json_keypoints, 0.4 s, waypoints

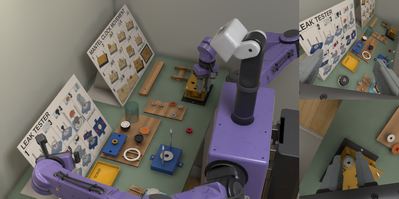R 234 -525 83, 4 5 -100, 81 58 6, 26. L 563 193 343, 19 -85 -50, -94 -31 16, 94. Base. Camera 51 1129 1461, 19 -73 -66, -97 -24 0
{"right": {"points": [229.3, -530.5, 202.8, 215.7, -538.1, 81.6, 253.0, -511.2, 84.5]}, "left": {"points": [539.7, 294.8, 402.7, 509.0, 175.8, 352.3, 616.1, 210.6, 333.9]}, "base": [0.0, 0.0, 0.000]}

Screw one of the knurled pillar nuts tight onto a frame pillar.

{"right": {"points": [231.0, -530.0, 202.9, 227.2, -530.5, 82.5, 243.4, -518.7, 83.6]}, "left": {"points": [539.9, 295.0, 402.6, 509.2, 176.0, 352.2, 616.2, 210.7, 333.9]}}
